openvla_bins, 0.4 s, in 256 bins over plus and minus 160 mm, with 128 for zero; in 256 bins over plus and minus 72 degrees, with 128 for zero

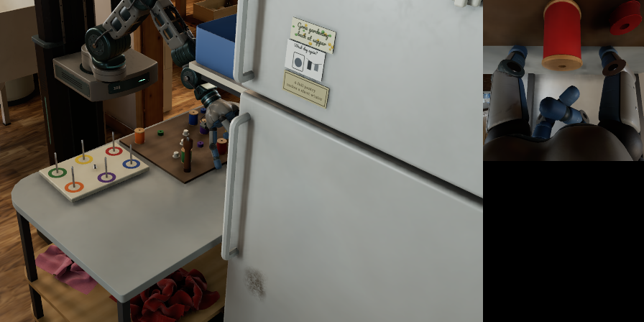R 4 -43 1775, 55 82 -13, 82 -56 -8, 50, tips 0 -93 158, 92 0 158, 0 -23 94, 20 0 124. Camera 988, 7 -84 -54

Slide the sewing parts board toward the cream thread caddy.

97 109 156 132 126 132 83 128 128 128 128 128 128 128 128 128 128 128 128
